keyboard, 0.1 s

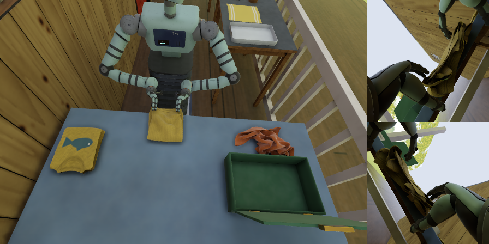R -134 891 643, -4 49 -87, 29 -83 -48, 74, tips 12 -4 105, 18 83 105, 3 83 105. L 25 891 635, -3 49 -87, 32 83 46, 74, tips 12 4 104, 18 -82 105, 4 -83 105. Base. Camera 1697, 4 85 53, 100 -5 0

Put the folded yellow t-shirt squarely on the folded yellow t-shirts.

R> s4 x1 L> s5
